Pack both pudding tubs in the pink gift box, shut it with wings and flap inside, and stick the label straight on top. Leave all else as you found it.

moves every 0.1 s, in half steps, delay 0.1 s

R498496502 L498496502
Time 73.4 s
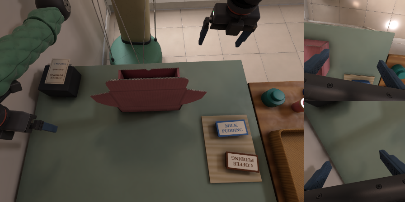C571 R408621277500600500600500491110e403610395 L555609344500600500600500491110e636556441

R498496502 B499501499
B497505497
B494511494
B491517491
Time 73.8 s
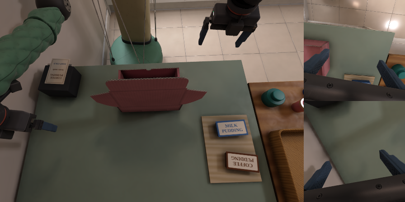C571 R408621277500600500600500490110e404610396 L555609343500600500600500490110e637556440

L504498506 B488522489
B486527487
B483532484
B481537481
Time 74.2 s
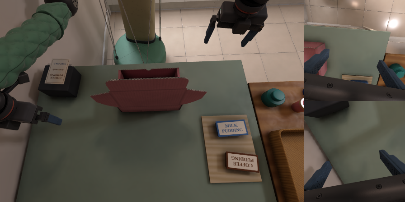C571 R411620284500600500599500487110e410610401 L561609345500600500599500487110e645555439

B480540480
B478543478
B476545476
B475548475
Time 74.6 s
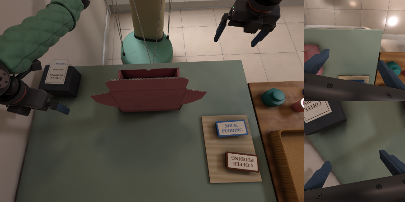C571 R416621293500600500598500481110e422610411 L569609345500600500598500481110e658556434

R500496504 B475549475
B474551475
B474551474
B474549475
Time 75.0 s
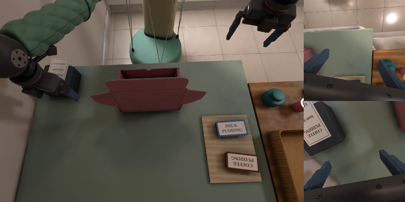C571 R422620304500600500597500474110e438610422 L578609346500600500597500474110e675556428

B476547476
B476546477
B478542478
B479539480
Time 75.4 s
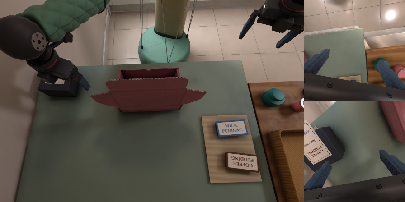C571 R431621316500600500594500467110e454610431 L590609345500600500594500467110e690556420

B482536481
B484532484
B486527486
B489521489
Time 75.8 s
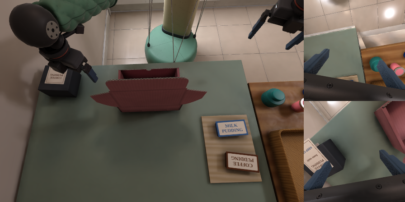C571 R437620324500600500592500462110e466610438 L597609344500600500592500462110e702556413

B492516492
B494510495
hold
hold
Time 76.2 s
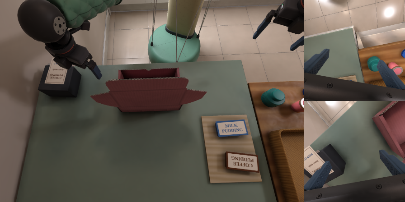C571 R440621327500600500592500460110e472610441 L600609344500600500592500460110e707557410

hold
hold
hold
hold
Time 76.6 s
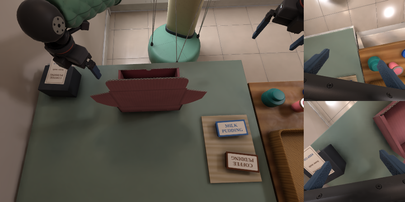C571 R439621327500600500592500460110e472610441 L599609344500600500592500460110e707556410

hold
hold
hold
R498494494496484498460 L487508472498516502462
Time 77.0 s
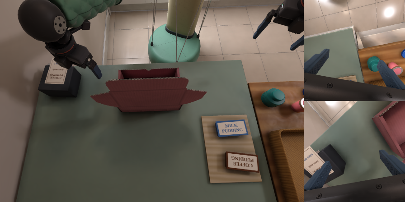C571 R440620327500600500592500460110e472610441 L600609344500600500592500460110e707556411

R500492484492468496460 L476520439496530504500
R501490480492462494460 L470526423496536506500
R503490480492462494460 L470524423496536506500
R503490482492462494472 L470524425496536506500
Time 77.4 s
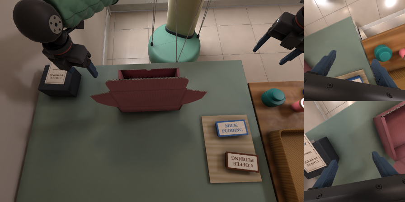C571 R440619323503600496598496481070e469609440 L595614331496600499581502442072e701563406

R502490484492462494500 L470524427494538506500
R503488482490462494500 L470524427494538506500
R503488482490462494500 L470522427494536506500
R503490482492462494500 L470524427494536506500
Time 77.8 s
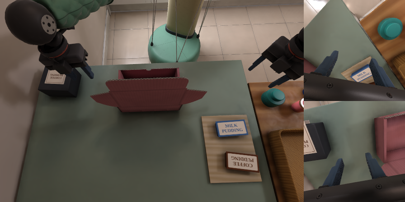C571 R441618318509599492599491509050e465607439 L589620315492600498562503422072e692570400

R503490482492462494500 L470524427494536506500
R503488482490462494500 L470524425494538506500
R503488482490462494500 L472522425494538506500
R502490484492462496500 L470522427494536506500
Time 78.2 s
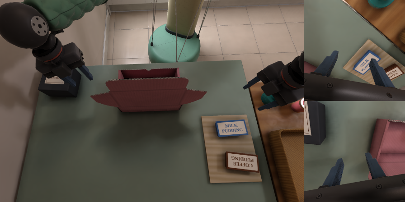C571 R441616314516598490592489537050e460604437 L583626299487599497538503408072e681574392

R502490484492462496500 L470522427494536506500
R502486484490462494500 L470524427494536504500
R502488484490462494500 L474522433496534504500
R502488484492462494500 L481512457496522504500
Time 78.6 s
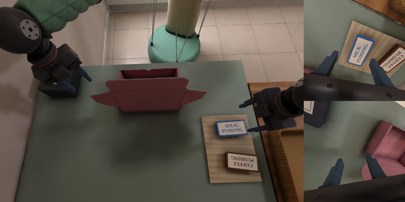C571 R442615310523597489578489562050e456601435 L577631283482598499513501401072e669577384

R503488482492462494500
R502488484492462494500 L502494502498500500500
R502488486490462494500
R502488486490462494500 L500496504
